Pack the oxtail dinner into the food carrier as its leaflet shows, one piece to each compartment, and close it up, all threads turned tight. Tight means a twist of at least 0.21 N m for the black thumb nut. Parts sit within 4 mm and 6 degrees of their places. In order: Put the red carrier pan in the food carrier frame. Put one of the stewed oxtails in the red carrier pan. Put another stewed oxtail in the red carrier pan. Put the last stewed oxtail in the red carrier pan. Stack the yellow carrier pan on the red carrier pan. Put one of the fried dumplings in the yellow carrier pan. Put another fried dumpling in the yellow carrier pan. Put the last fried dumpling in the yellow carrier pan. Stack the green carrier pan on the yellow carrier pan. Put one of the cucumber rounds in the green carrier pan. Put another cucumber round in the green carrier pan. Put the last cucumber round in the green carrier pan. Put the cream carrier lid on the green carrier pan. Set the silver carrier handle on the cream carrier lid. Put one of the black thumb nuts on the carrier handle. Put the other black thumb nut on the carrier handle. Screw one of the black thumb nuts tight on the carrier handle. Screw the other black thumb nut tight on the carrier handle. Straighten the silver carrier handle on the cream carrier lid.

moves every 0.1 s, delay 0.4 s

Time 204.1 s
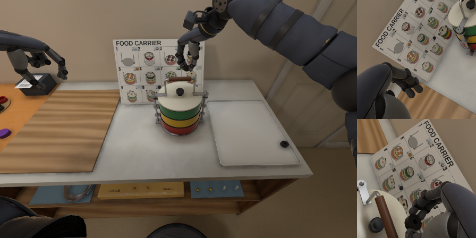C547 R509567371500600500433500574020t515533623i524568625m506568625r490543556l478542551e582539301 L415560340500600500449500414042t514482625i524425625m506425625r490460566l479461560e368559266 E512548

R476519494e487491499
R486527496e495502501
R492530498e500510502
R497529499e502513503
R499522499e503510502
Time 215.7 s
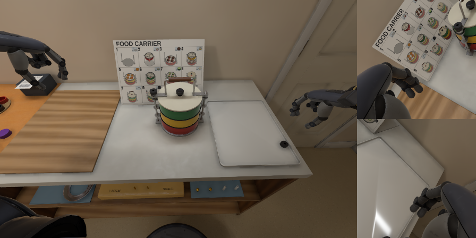C547 R607596332500600499480501598040t515520624i524574625m507574625r490540566l479539559e640551235 L415561340500600500449500414042t514482625i524425625m506425625r490460566l479461560e368559266 E512548

R499517500
R499507500
hold
hold
hold
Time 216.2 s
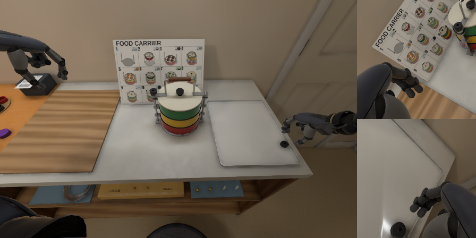C547 R610618331500600499480501598040t515520624i524574625m507574625r490540566l479539559e640555233 L415560340500600500449500414042t514482625i524425625m506425625r490460566l479461560e368559266 E512548

hold
hold
R500499500
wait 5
L499502501500499499500
L499503501499498499500
L498505501499497498500
L498506502499497498500e501508501
L499508503499497497500e501508501
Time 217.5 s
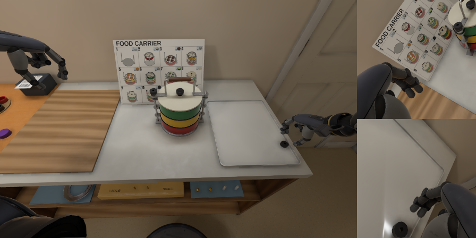C547 R610618331500600499480501598040t515520624i524574625m507574625r490540566l479539559e640555233 L415561340500600500450500414042t514482625i524425625m506425625r490460566l479461560e368559266 E512548

L499508504499496496500e501509500
L500510504498496496500e502511503
L501511505498496496500e502511503
L503512506498495495500e503512505
L506513507497496495500e503513506
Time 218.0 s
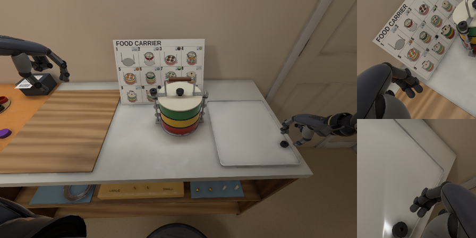C547 R610618331500600499480501598040t515520624i524574625m507574625r490540566l479539559e640556233 L414564341505600498454500411042t514482625i524425625m506425625r490460566l479461560e368562266 E512548

L508513508497496495500e505513510
L511514509497496495500e506515511
L514514510498497495500e507515512
L518513511498498495500e507514513
L522512512498498495500e509513517
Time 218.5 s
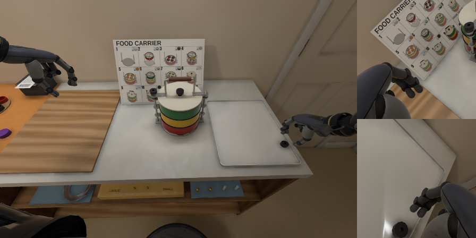C547 R610618331500600499480501598040t515520624i524574625m507574625r490540566l479539559e641555233 L417570344513599494462499408042t514482625i524425625m506425625r490460566l479461560e369568268 E512548

L525510513498499495500e510512519
L528509513498500496500e512511522
L531507513498501497500e512507523
L533505513e513503525
L535503512499501499500e513500525
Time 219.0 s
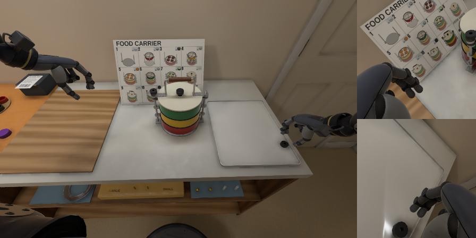C547 R610618331500600499480501598040t515520624i524574625m507574625r490540566l479539559e641555233 L427577350523597490466498406042t514482625i524425625m506425625r490460566l479461560e373576275 E512548

L536501510499502500500e514496526
L536498509500502501500e514494525
L535497508501502502500e514492524
L534496507502502503500e514489523
L533495506502502504500e514487522
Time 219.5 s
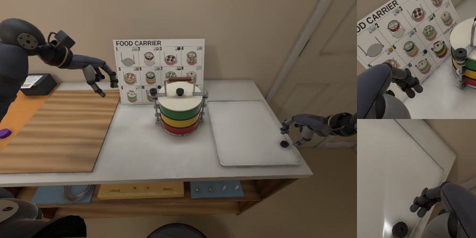C547 R610618331500600499480501598040t515520624i524574625m507574625r490540566l479539559e640555233 L444580357526596486464496407042t514482625i524425625m506425625r490460566l479461560e380578288 E512548

L530495505503502504500e513483520
L527494504503501505500e512482518
L525494504503501505500e511482516
L522494504504501505500e512481515
L519494503504500505500e510481512
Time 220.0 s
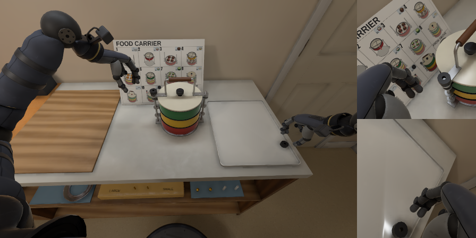C547 R610618331500600499480501598040t515520624i524574625m507574625r490540566l479539559e640555233 L463579361519597487460495408042t514482625i524425625m506425625r490460566l479461560e388573301 E512548

L516494502504500505500e509481510
L513495502503500505500e507483508
L510495502503500505500e507483507
L508495502503499504500e506485506
L506496502503499503500e506489504
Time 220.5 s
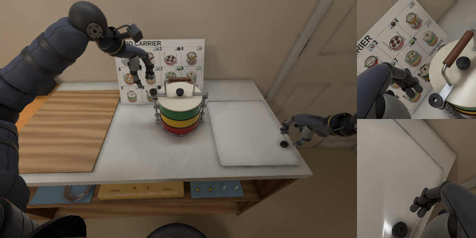C547 R610619331500600499480501598040t515520624i524574625m507574625r490540566l479539559e640556233 L474576363509599493460497408042t514482625i524425625m506425625r490460566l479461560e395563310 E512548

L504497501502500502500e503491502
L503498501502500502500e503493502
L502499500e502495501
Le500498500
L500499500
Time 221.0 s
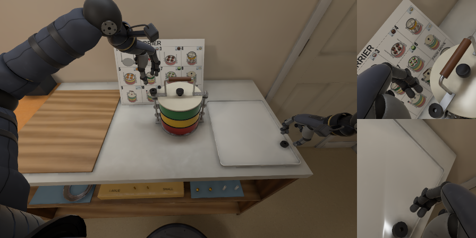C547 R610618331500600499480501598040t515520624i524574625m507574625r490540566l479539559e640555233 L479573364502600499461499408042t514482625i524425625m506425625r490460566l479461560e398555314 E512548

hold
hold
R499511499t500499500i500501500m500501500 L500511500
R499521499 L500523500
R499524499 L500530501
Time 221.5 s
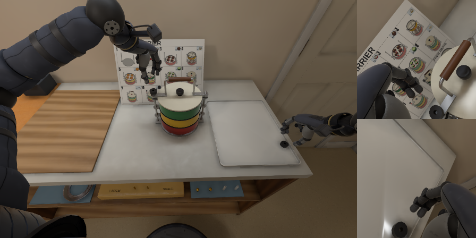C547 R610618331500600499480501598040t515520624i524574625m507574625r490540566l479539559e640555233 L480573364500600500461500408042t514482625i524425625m506425625r490460566l479461560e399553314 E512548

R499520500 L500529501
R500511500 L499525500
L499518499
R500500499 L500510499
hold
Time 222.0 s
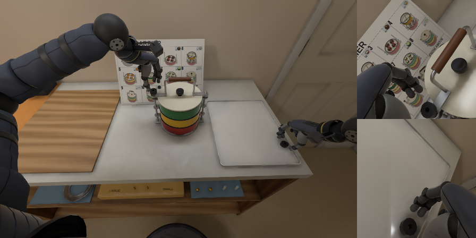C547 R609626331500600499480501598041t515519624i524575625m507575625r490540566l479539559e640557234 L480582365500600500461500408042t514482625i524425625m506425625r490460566l479461560e398556313 E512548

hold
hold
Rt500509500i500491500m500491500 L491500503t501496500i500504501m500504501
R500499500t500512500i500488500m500488500 L482500504
Rt500512500i500488500m500488500 L481500500t500496499i499500500m501500500
Rt501503499i499498499m499498499 L489499494t500491498i499503499m500503499r500500499l500500499
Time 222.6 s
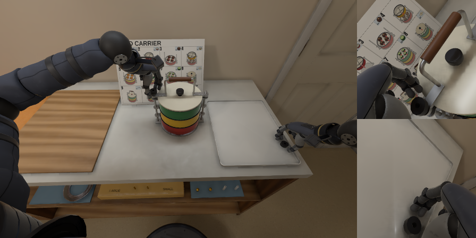C547 R609628331500600499480501598041t515519624i524575625m507575625r490540566l479539559e640558235 L480589365500600500461500408042t514482625i524425625m506425625r490460566l479461560e397560312 E512548

Rt501507498i499498499m499497498r500500498l500500498 L506499491t500499500i500501500m500501500r500500501l500500499
Rt501513496i499495498m499495497r500500497l501500497 L521499491l501500500
Rt501513496r500500497 L529500487r500500501l500500501
Rt501513496i499493498m500493497r500500497l501501497 L527500486i501505499e516497513
Rm500493498r500500497 L522500502
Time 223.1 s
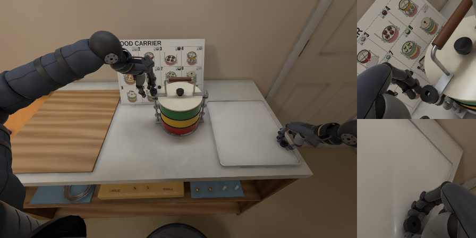C547 R610628331500600499480501598022t515527625i524565626m507565626r490540566l479539559e641558235 L473589365500600500461500408033t515476624i523428625m506428625r490460566l479461560e393560308 E512548

R500497499t500512497i499493498r500500497l500500498 L514500521i500501500m501505499
R500486500r500500497l500500498 L496500520i500499500m500501499
R498473502 L480500510
R492461503501499500500r500501497l500501498 L475499510
R482456505500497500500 L475500514
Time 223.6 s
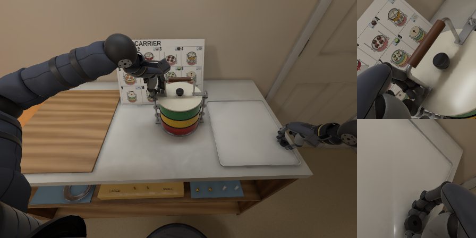C547 R609628331500600499480501598020t515530624i524565625m506565625r490540562l479540555e640558235 L484589361500600500461500408033t515477625i524430625m506428626r490460567l478461560e399560314 E512548

R468463514499496500500 L477501501
R457475521499495500500r500501499l500501499e494490531 L482501484t493492498
R452480522500495500500e491488537 L500500480t498497499
R452480520500496500500e488487539 L519499485t500499500
R452480520500496500500r499501499 L527499486t502501500e515497513
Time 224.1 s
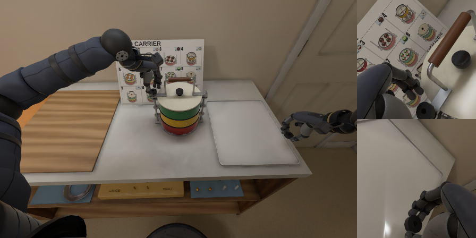C547 R606613333500600500479500598020t514529624i524564625m506565625r490541557l479540552e640555236 L478589370500600500461500408040t519484625i524429625m506429625r490460567l478461560e397560314 E512548

R453481521500495500500 L527500487i500505500
R452481521501495500500 L522500503t501501500m501503500
R451480520501495500500 L514501520i500501500m501505500
R450480521500495500500 L496500520m500501500
R451481521500495500500 L480501510
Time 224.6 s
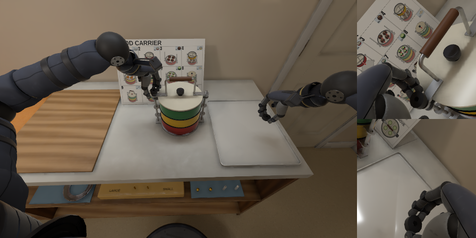C547 R581601343500600499470501596020t514529624i524564625m506565625r490542556l478541551e635548254 L480589362500600500461500408035t514476624i524427625m506426625r490460567l478461560e396560311 E512548

R451480520500495500500 L475500510
R450479520501495501500e466488532 L477499514t494498500
R453482521501496500500e465489529 L478500501
R459486520500496500500e466491525 L483501483t494491499
R469492513 L501500479t499497500
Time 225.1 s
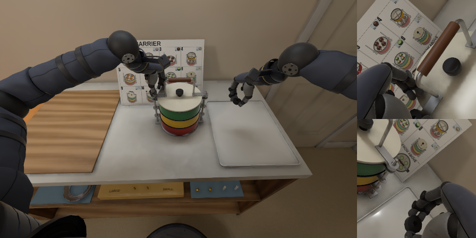C547 R555591355500600499461501592020t514529624i524564625m506565625r490542556l478541551e621544276 L482590366500600499460500408034t520479624i524430625m506429625r490460567l478461560e399560314 E512548

R480496506 L519498484t501500500e509496508
R492500503 L528499486
L528500487
L523500503
L514499520m501505499
